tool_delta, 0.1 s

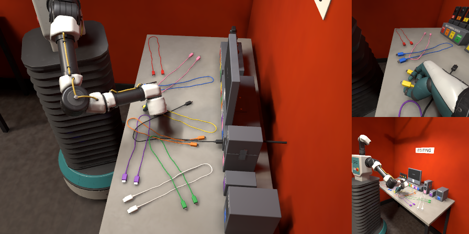R -134 1075 1061, -49 83 27, 48 1 88, 11, tips 16 28 124, 15 65 125, 6 43 74, -10 40 66, -22 39 59. Base. Camera 1089, 0 73 68, 100 0 0

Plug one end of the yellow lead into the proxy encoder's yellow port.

R499500501500500500494t499505500i500496500m500500499r500500500l501500499 B500500500
